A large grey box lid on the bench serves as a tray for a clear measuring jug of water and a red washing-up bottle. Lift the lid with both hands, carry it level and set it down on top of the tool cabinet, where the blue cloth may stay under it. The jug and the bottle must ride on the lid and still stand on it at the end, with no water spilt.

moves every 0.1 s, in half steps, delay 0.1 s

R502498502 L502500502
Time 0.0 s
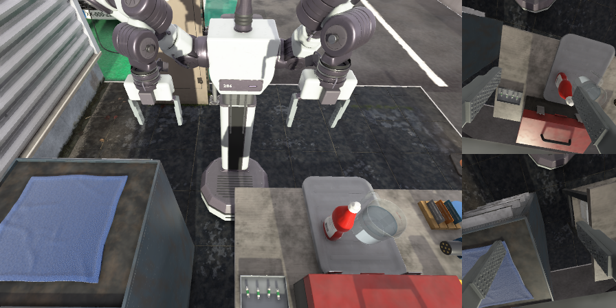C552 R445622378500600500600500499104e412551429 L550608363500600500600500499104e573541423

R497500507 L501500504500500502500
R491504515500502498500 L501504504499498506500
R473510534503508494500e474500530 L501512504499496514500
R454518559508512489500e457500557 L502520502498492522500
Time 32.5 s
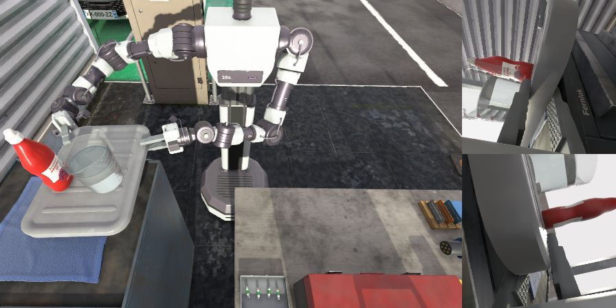C552 R359655378547498412498400501023e373631490 L416654381404501471502600498023e540679424

R500484502 L500498508
R500488500 L500502508
R500494498 L501508504
R501498496 L502512502
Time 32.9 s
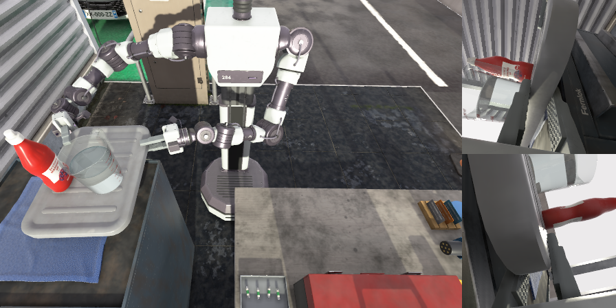C552 R359657378547498412498400501023e373632489 L416656380404501471502600498023e540679424

R501502494e506520489 L502516500
R503504494e507522487 L502518502
R502506498e508524489 L501518504
R500504500489504504500e510526492 L500516508
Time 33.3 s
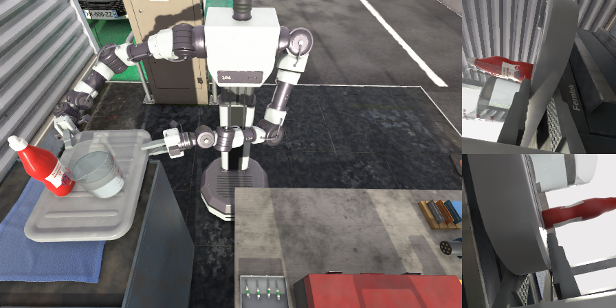C552 R359661377547498412498400501023e373634487 L417660379404501471502600498023e541680425

R502500502e509520496 L500512510496504499500
R500496502491504504500e507514495 L500508510496502499500
R500492502493502505500e505510497 L500504508498504500500
R500494502503504505523e502510498 L500504508506504503523
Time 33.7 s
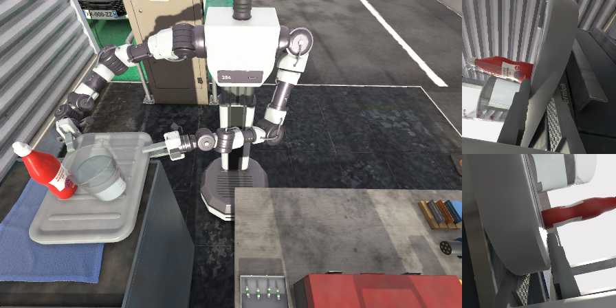C552 R359663377547500412498400499023e373634486 L417663379404501471501600500023e541681426

hold
hold
hold
hold
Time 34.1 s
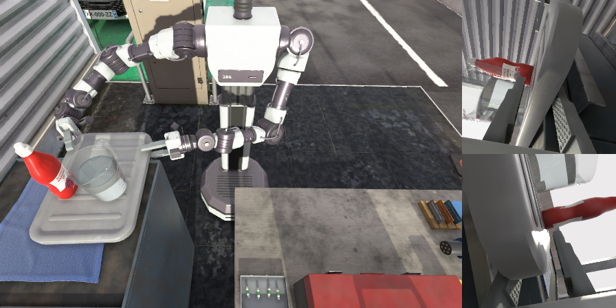C552 R359663377545502411499400498046e374635487 L416663380404500473500600502046e541680426

R500500502
hold
hold
hold
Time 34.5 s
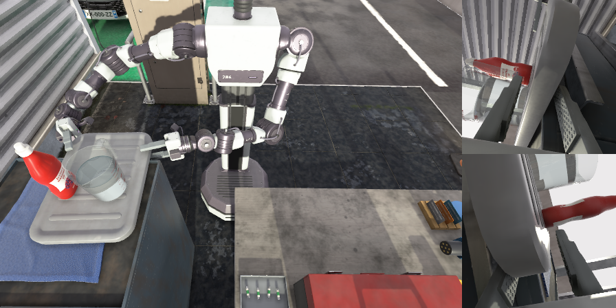C552 R359663376545502411500400498046e374635487 L416663380404501473500600502046e541680426

hold
hold
R504496503 L504498501
R506498501 L508498501
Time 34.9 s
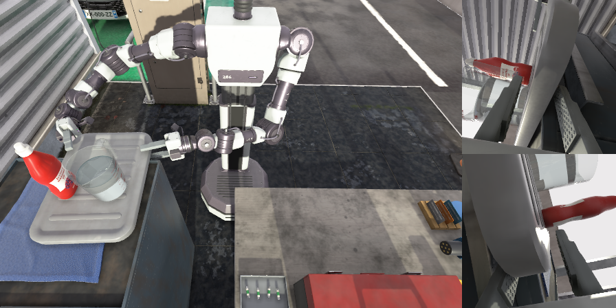C552 R359663377545502411500400498046e374635487 L416663380404501473500600502046e541681426

R508498501
hold
L504498503
hold
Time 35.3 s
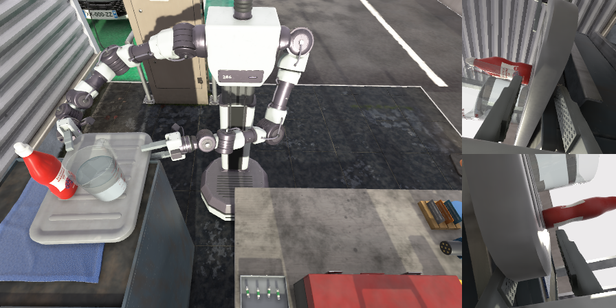C552 R359663376545502411500400498046e374635487 L417664380404501473500600502046e541681426

hold
R502496509 L506498503
R501496516 L509498504
R500496535500504500500 L521498508
R498496553500506502500 L532496512
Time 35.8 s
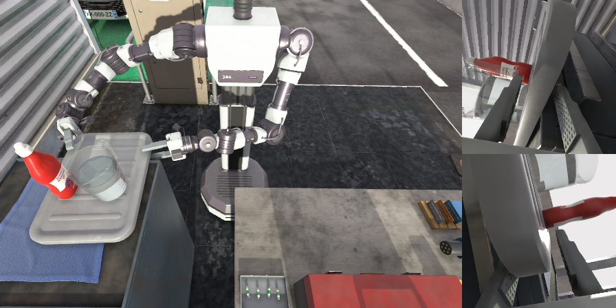C552 R359663379544502410500400498046e375635490 L419664380404501473500600502046e543681426

R496496577500508502500e523510563 L546496515
R495496589498510500500e531518571 L556496515500498502500
R505496594498512500500e540528579 L565498510500496500500
R517496585498512500500e548528578 L568498509500494500540
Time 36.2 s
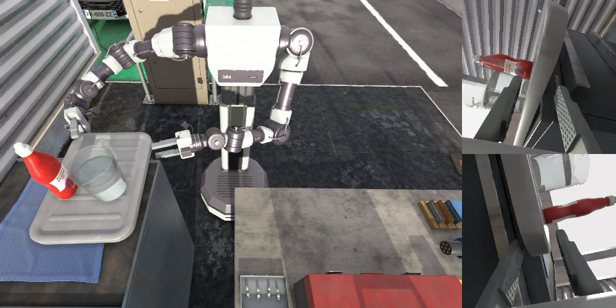C552 R358663395538502407500400498046e381638505 L429664383404501472500600502046e552684429

R537496562498512500500e556540570 L564498504500492500540
R554496537498510500460e558542558 L559500501500492500540
R568496517498510502460e558544548 L553498500500492502540
R574496508500510500460e564552539 L551498499500494502540
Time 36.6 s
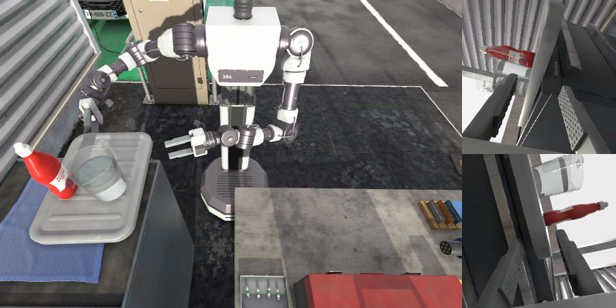C552 R367663404530501405500400499042e393646519 L441664383406501466500600502067e561687433

R577496504500510500460 L551498501500494500537
R581496503498512500466 L555498500500492500500
R576496496498510502500 L555498502500492500500
R565496490498508500500 L551498501500492500500
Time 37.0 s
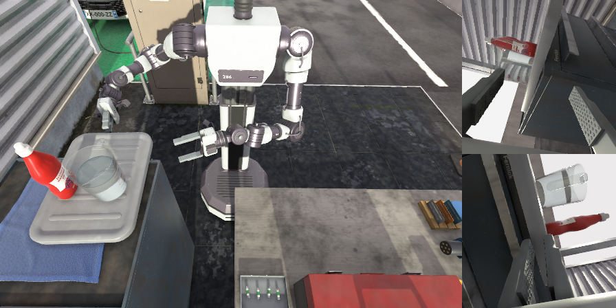C552 R382663404522500403500400500007e406655525 L451663383408501462500600502103e569688437

R539498485 L536500501
R515498485500502500500 L520500500
R501498486
R501498486 L502498502
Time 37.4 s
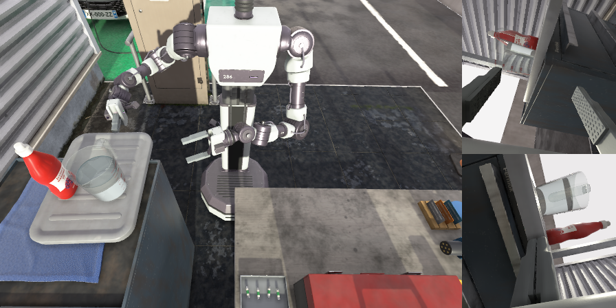C552 R387662400520500402500400500000e409658524 L456664382408501460500600503104e573688439

R501498484
R504498480
R503498474
R504498468
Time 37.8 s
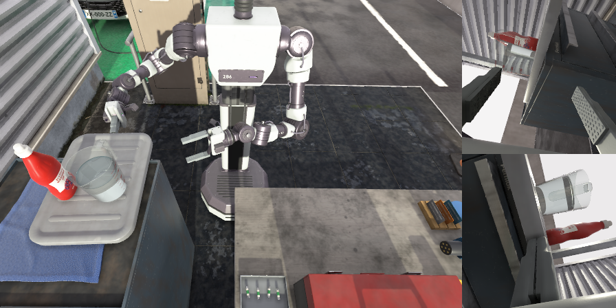C552 R387663397520500402500400500000e407659522 L456663383408501460500600503104e573688439

R502498468
R502498470
R503498474
R502498480
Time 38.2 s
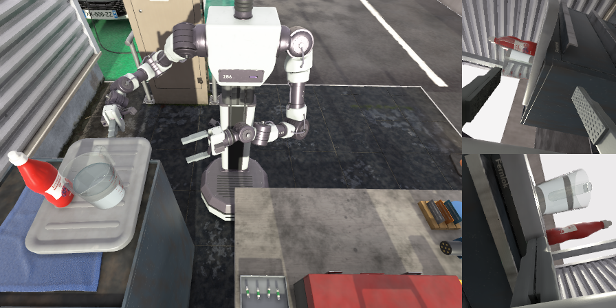C552 R387662391520500402500400500000e404661517 L456663383408501460500600503104e573688439

R503498486
R502498490
hold
R503498496
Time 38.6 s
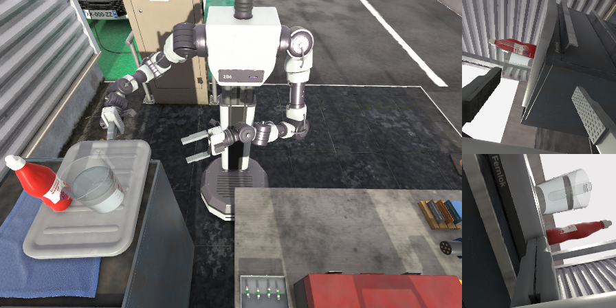C552 R387662389520500402500400500000e404661516 L456663383408501460500600503104e573688439

hold
hold
R497498506
R491496517500500500540
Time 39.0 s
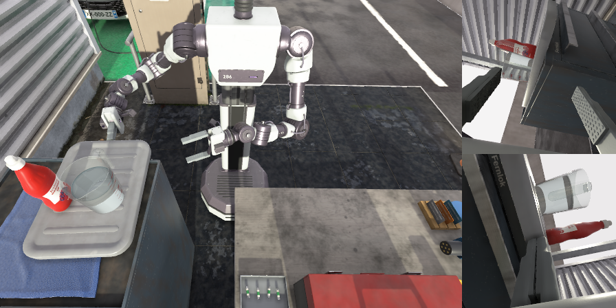C552 R387662389520500402500400500000e404661516 L456663383408501460500600503104e573688439

R477492536500500500540
R465488556500500500540
R459486568498500500540
R458486569498500500540
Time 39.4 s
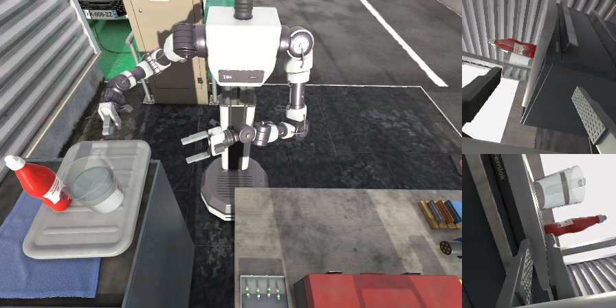C552 R380661398520500402500400500027e404657521 L456663383408501460500600503104e573688439

R461488564500500500540
R465488555500500500540
R477490536500500500540e500490510
R486494522500500500540e502504500
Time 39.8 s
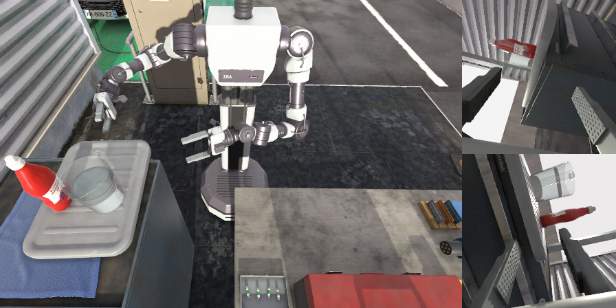C552 R373659409520500402500400500063e405652526 L456663383408501460500600503104e573688439

R496496509500500500540
hold
R504498503
hold
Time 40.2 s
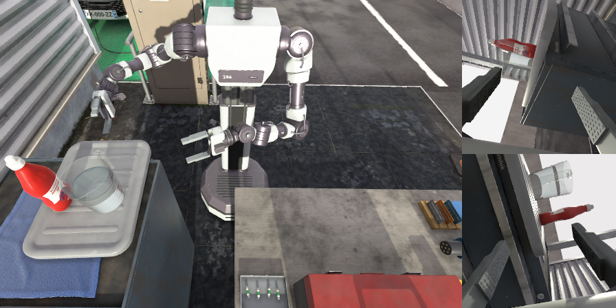C552 R372659410520500402500400500095e405653526 L456664382408501460500600503104e573689439

hold
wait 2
R502500500
hold
hold
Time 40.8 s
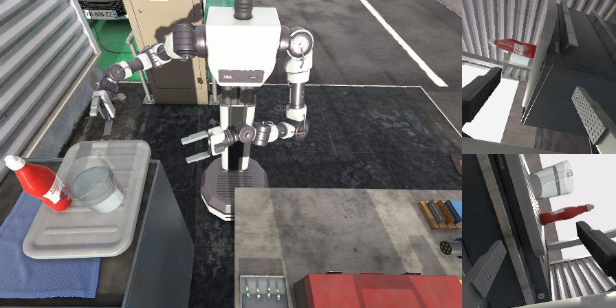C552 R372659410520500402500400500103e405653526 L456663383408501460500600503104e573689439

hold
hold
hold
hold
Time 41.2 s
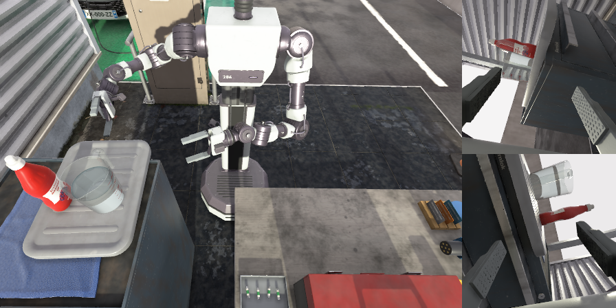C552 R372659410520500402500400500103e405653526 L456663383408501460500600503104e573689439

hold
hold
hold
hold
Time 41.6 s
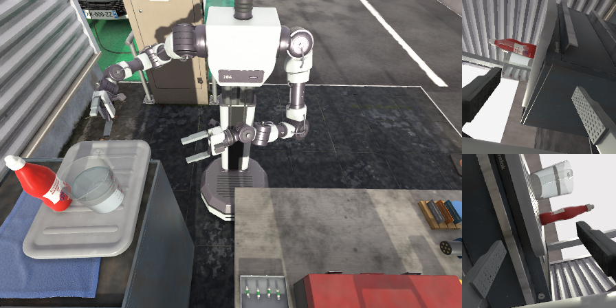C552 R372659410520500402500400500103e405653526 L456663383408501460500600503104e573689439

done
